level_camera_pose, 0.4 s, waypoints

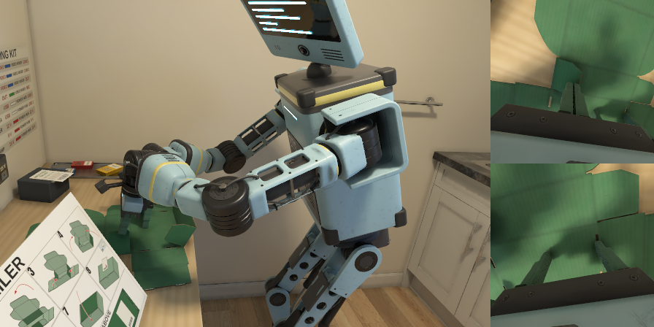R -274 583 974, -17 98 -6, -35 0 94, 84. L -293 541 830, -26 96 -1, -32 -8 94, 2. Base. Camera 599, 3 36 93, 100 -9 0
R431646493483598494465500594084 L427635458474596499468492594002 B500500500

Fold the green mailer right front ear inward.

R432650494484599495464499593084 L443626456462591487466499594070
